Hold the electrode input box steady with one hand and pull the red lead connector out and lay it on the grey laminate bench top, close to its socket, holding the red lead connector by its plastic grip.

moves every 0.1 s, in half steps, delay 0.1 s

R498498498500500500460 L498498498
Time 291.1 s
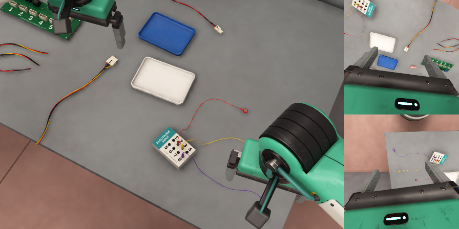C565 R539673296501600500405501533110e599631226 L459671373499600500405499532110e373628338

R492502510498498500460 L502506486502502498500
R479510528494494500460 L511518468508506494500
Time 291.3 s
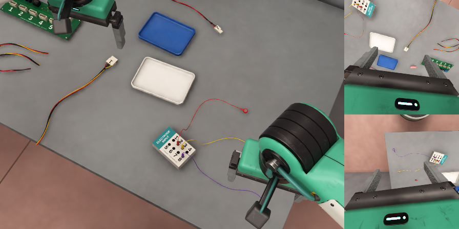C565 R539673297501600499405501532082e598631227 L459671372499600500405499532110e373628338

R463520551488490502460 L519532450514510492500
R450528569484488502476 L525544435518512488500
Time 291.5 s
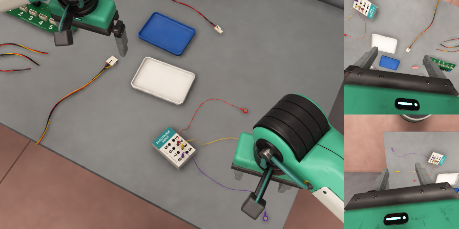C565 R535675302500600495404502529043e596629234 L461675367502600505406500535110e371629338

R446534579482486502500e449486613 L532554425518514486500
R444538581482484502500e443494615 L532556421518516486500
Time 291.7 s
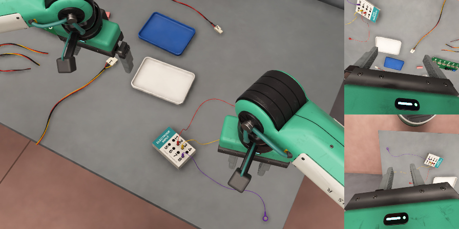C565 R530679310500599488403503524040e591628246 L465680360507599512408502540110e369630338

R444540579482484504500e442504611 L534556423520516486500
R444542577482484504500 L538558423520516486500
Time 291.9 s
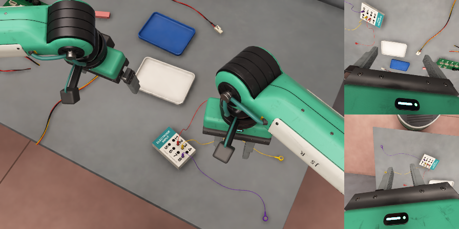C565 R524684319500598481402503518040e585628258 L468686352513597519411503546110e368630338

R446544575484484502500 L540562427520516486500
R448548575484484502500 L542564431520516486500e532508511
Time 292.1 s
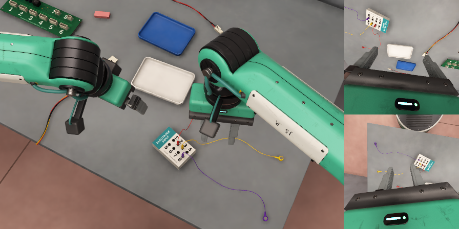C565 R519688327500597474401504512040e578630269 L473693344518595525414503551110e370631339

R448552573482484504500 L541566435520516486500e544508511
R448558569482486504500 L543570437520516486500
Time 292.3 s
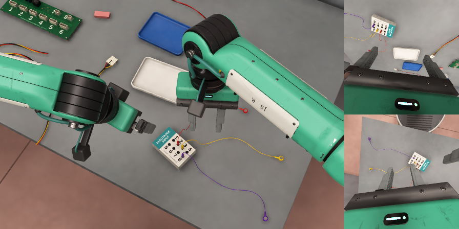C565 R513694335501595468400503506040e570634279 L477700338524592531417503556110e375631340

R451564561484486502500 L545574445518516486500
R453572553484484502500e420556576 L549576455518516486500
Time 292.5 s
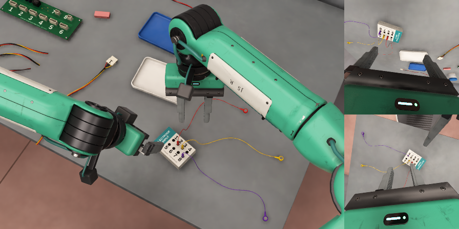C565 R508701342502592461400502501040e562639288 L482708332530588536421502561110e381634342

R461576537484484502500e431554560 L547574471518514488500
R474574517486488502500 L542568487516512490500
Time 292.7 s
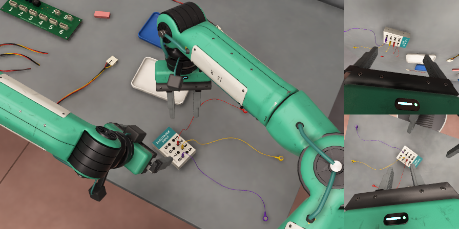C565 R503709346504590456400501495040e555645294 L487716329536584540424502565110e388638344

R486560498490490502500 L534552501514510492500
R494544488494492502500 L524538507510508492500
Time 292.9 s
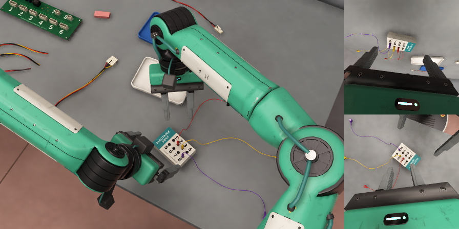C565 R502716346505587452400501491040e552649297 L491722329540581543427500568110e393643346

R498526486496496500500 L514520506506504494500
L504508502
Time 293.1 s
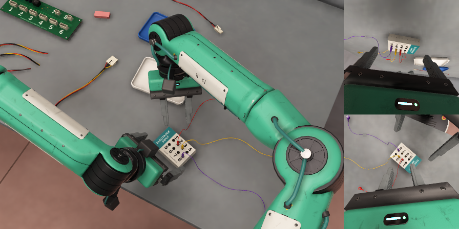C565 R501719345506587450401500489040e552651298 L493725330543579544428500569110e394646346

R500500496
hold
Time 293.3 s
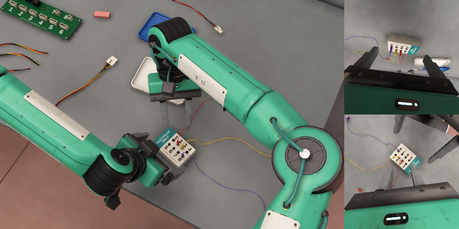C565 R501719345506586450401500489040e552652298 L493725330543579544428500569110e394646346

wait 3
R500496496 L500496498
hold
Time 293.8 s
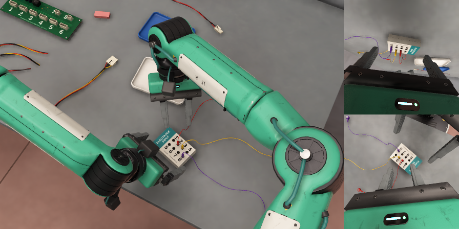C565 R502719345506587450401500489040e552652298 L493725330543579544428500569110e394646346

hold
hold
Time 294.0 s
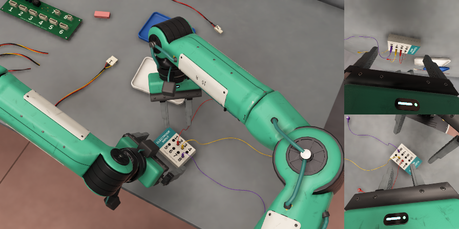C565 R502719345506587450401500489040e552651297 L493725330543579544428500569110e394646346

R498506496 L498508500
R496516494 L496520504
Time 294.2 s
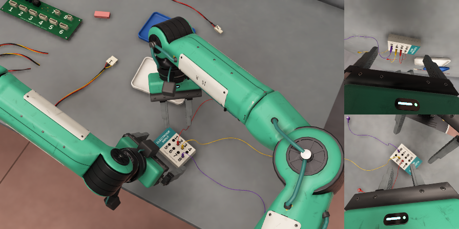C565 R501719345506587450401500489040e552652297 L493726330543579544428500569110e394646347

R496526492 L502532510502500502500
R498530488 L510538514
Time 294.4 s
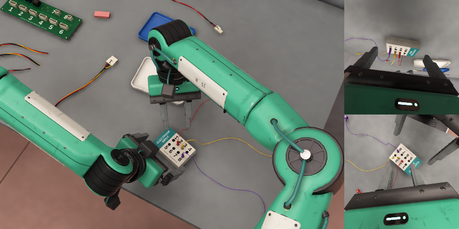C565 R501722344506586450401500489040e552653298 L493729331542579545428500569110e394649347

R500530486 L516538514
R502524486 L514532512
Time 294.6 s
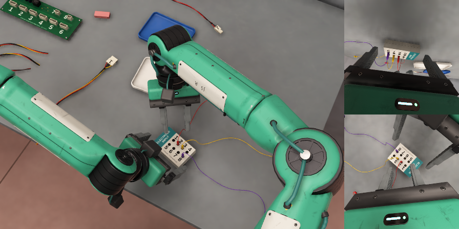C565 R501726343506587450401500489040e553655298 L494733333542579545428499569110e396652348

R500518488 L512522510
R500512492e498504502 L508514508
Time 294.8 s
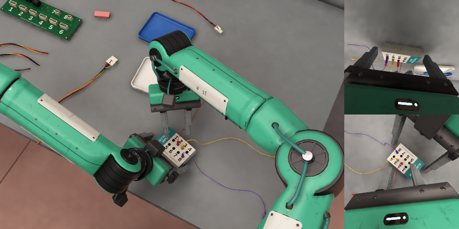C565 R501728342506586450401500489040e554656297 L496736334542579545428499569110e397654348

R500506494
hold
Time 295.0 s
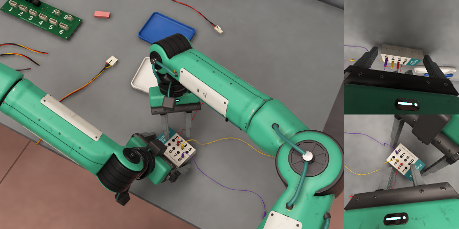C565 R501729341506587450401500489040e554655297 L496737335542579545428499569110e398655348

hold
hold
R500504494 L500500498500500500460
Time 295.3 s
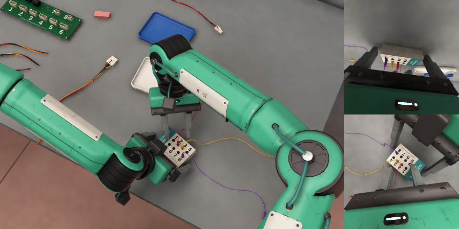C565 R501729341506587450401500489040e554655297 L496737335542579545428499569110e397655348

R500512490500500498500 L500500498500500500460
R500514488 L500498498500500500460
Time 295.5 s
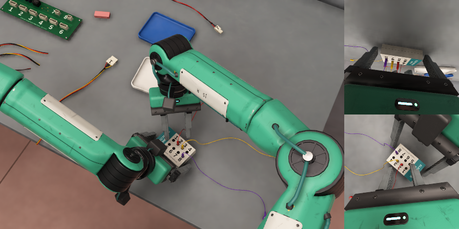C565 R501730341506587450401500489040e554656297 L496737335542579545428499569091e398655348

R500510490 L498498498500500500490
R500508494 L498498498500500500490
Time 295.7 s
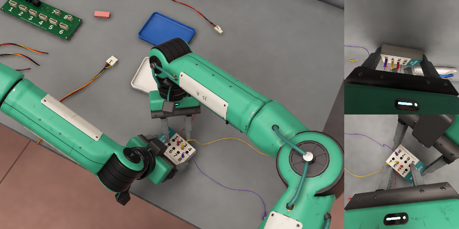C565 R501731339507586450401501489040e555656297 L496737335542579545428499569090e397655348

R500506494 L500498498502500500490
L500498498
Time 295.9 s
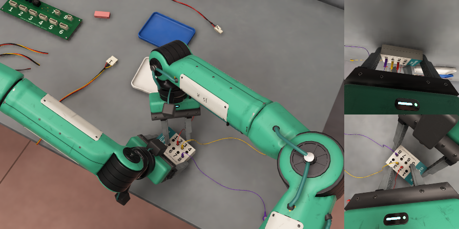C565 R501732339506586450401501489040e555657297 L496737335542579545428499569090e398655348

L500498498500500500500
hold
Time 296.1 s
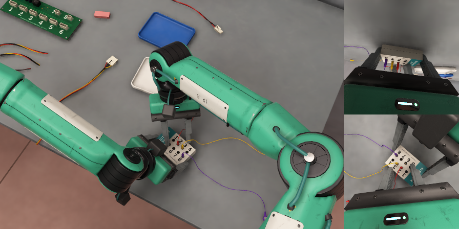C565 R502732339506586450401501489040e555657297 L496737335542579545428499569090e398655348

hold
hold
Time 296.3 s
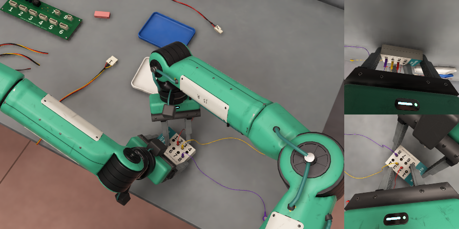C565 R502732339506586450401501489040e555657297 L496737335542579545428499569090e398655348

hold
R500498498500500500460
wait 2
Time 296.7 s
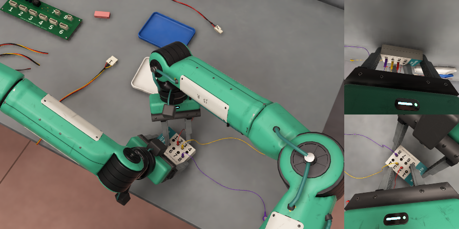C565 R502732339506586450401501489023e555657297 L496737335542579545428499569090e398655348

hold
hold
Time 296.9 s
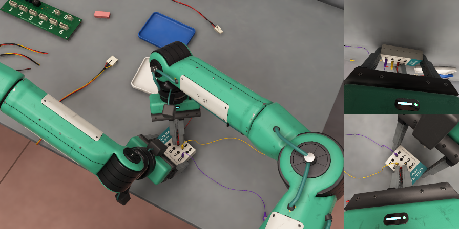C565 R502732339506586450401501489004e555657297 L496737335542579545428499569090e398655348

hold
hold
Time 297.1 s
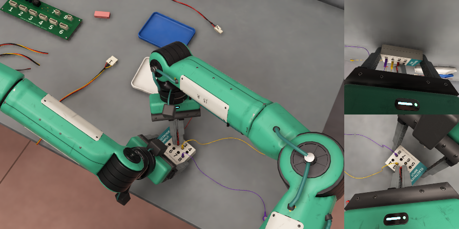C565 R502732339506586450401501489004e555657297 L496737335542579545428499569090e398655348

hold
R500496498
R500492498
R500488498
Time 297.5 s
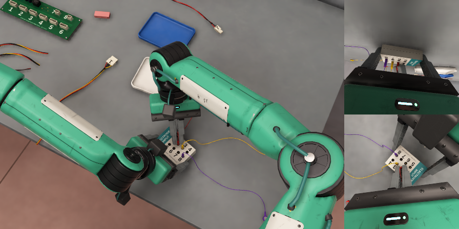C565 R502732339506586450401501489004e555657297 L496737335542579545428499569090e398655348

R498486498
R498482498
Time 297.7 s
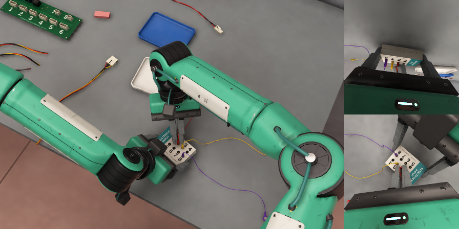C565 R502731339506587450401501489004e555656297 L496736335543578545428499569090e397655348

R498482498
hold
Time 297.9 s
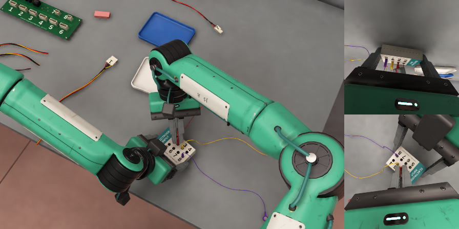C565 R501729339507586450401501489004e555655297 L496737335542579545428499569090e398655348

hold
hold
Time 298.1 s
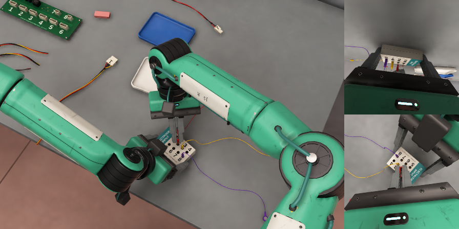C565 R501729339506586450401501489004e555655297 L496737335542579545428499569090e398655348

R500498498
R500496498502498500500
R500492498508496502500
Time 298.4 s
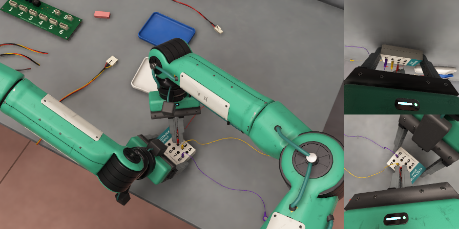C565 R501729339507587450401501489004e555655297 L496737335542579545428499569090e398655348

R500486500516494506500
R506478502526492511500
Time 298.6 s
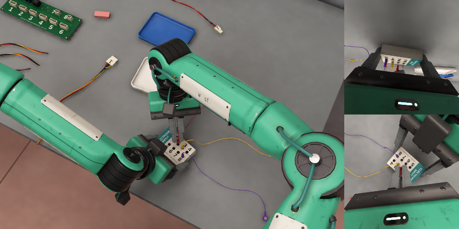C565 R501728339506589455401500487004e558654295 L496737335542579545428499569090e398655348

R512476504532490513500
R516478508534488513500e547478463
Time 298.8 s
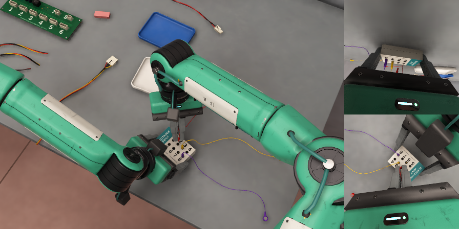C565 R503726340503594466402497483004e563651291 L496737335542579545428499569090e398655348

R518486512534488513500e547484463 Le502496498
R522492514534488515500
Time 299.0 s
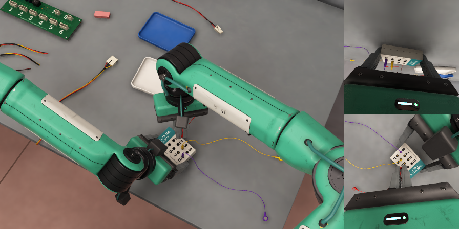C565 R505724341500597477403495478004e567649287 L496737335542579545428499569090e398654348

R524498515534488515500
R522502514536488513500
